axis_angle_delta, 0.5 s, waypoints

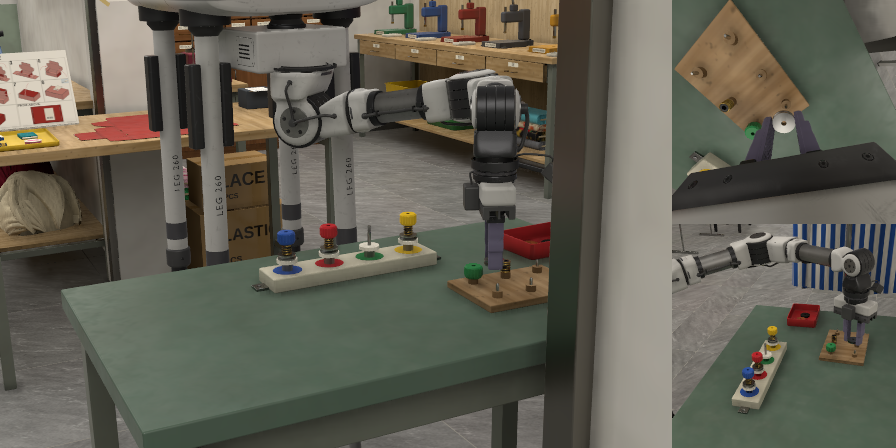R 844 -1 72, 1 0 -100, 85 -52 1, 29. Base. Camera 1895 -846 500, -84 46 -27, 49 87 -3

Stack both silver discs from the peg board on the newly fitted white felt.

position: -10.2 -3.1 2.9; rotation: -0.42 0.86 -0.30 0.1; gripper: 2.0
base: 0.0 0.0 0.0
